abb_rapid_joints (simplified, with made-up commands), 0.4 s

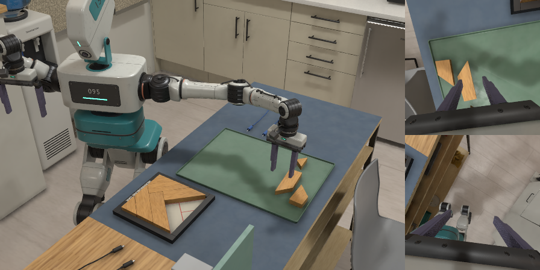R joints -26 135 66 111 -42 98 -120, 317 -196 254, 0 0 -100, 0 -100 0, 128. L joints 77 93 -59 56 81 -106 -61, 270 743 74, 0 -2 -100, -39 -92 2, 59. Torso joints 205. Base. Camera 1632 728 1120, -82 -17 -55, -19 98 -1
T_ROB_R: MoveAbsJ [-25.8,135.3,65.9,111.2,-41.6,98.0,-119.7], v10, fine, tool0;
T_ROB_R: g_MoveTo 128.0;
T_ROB_L: MoveAbsJ [76.7,92.9,-59.0,55.6,81.2,-105.5,-61.0], v10, fine, tool0;
T_ROB_L: g_MoveTo 59.3;
Set_torso [204.5];
Set_base [0.0,0.0,0.0];

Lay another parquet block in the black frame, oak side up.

T_ROB_L: MoveAbsJ [76.4,90.1,-57.9,45.5,76.9,-103.3,-64.9], v150, fine, tool0;
Set_base [0.1,0.0,0.0];
